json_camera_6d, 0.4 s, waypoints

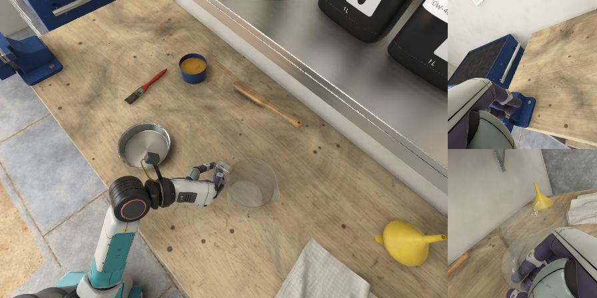R -18 51 630, 40 -44 80, 87 45 -19, 5, tips 16 36 122, 21 56 121, 4 56 123, -12 52 120, -27 54 107. L -544 -152 507, -3 44 90, -4 90 -44, 93, tips 15 10 122, 21 -103 119, 4 -105 123, -13 -106 119, -28 -102 98. Camera 1587, 3 -43 -90
{"right": {"position": [-0.018, 0.051, 0.630], "rotation": [0.277, -0.778, -0.564, 0.875, 0.447, -0.187], "gripper": 0.005, "thumb": [0.016, 0.036, 0.122], "index": [0.021, 0.056, 0.121], "middle": [0.004, 0.056, 0.123], "ring": [-0.012, 0.052, 0.120], "little": [-0.027, 0.054, 0.107]}, "left": {"position": [-0.544, -0.152, 0.507], "rotation": [0.999, 0.048, 0.014, -0.037, 0.899, -0.437], "gripper": 0.093, "thumb": [0.015, 0.010, 0.122], "index": [0.021, -0.103, 0.119], "middle": [0.004, -0.105, 0.123], "ring": [-0.013, -0.106, 0.119], "little": [-0.028, -0.102, 0.098]}}

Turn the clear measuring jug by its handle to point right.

{"right": {"position": [-0.027, 0.098, 0.608], "rotation": [0.036, -0.839, -0.543, 0.999, 0.031, 0.019], "gripper": 0.000, "thumb": [0.016, 0.051, 0.116], "index": [0.021, 0.052, 0.120], "middle": [0.004, 0.051, 0.120], "ring": [-0.013, 0.051, 0.119], "little": [-0.027, 0.054, 0.107]}, "left": {"position": [-0.544, -0.152, 0.507], "rotation": [0.999, 0.048, 0.014, -0.037, 0.899, -0.435], "gripper": 0.093, "thumb": [0.015, 0.010, 0.122], "index": [0.021, -0.103, 0.119], "middle": [0.004, -0.105, 0.123], "ring": [-0.013, -0.106, 0.119], "little": [-0.028, -0.102, 0.098]}}
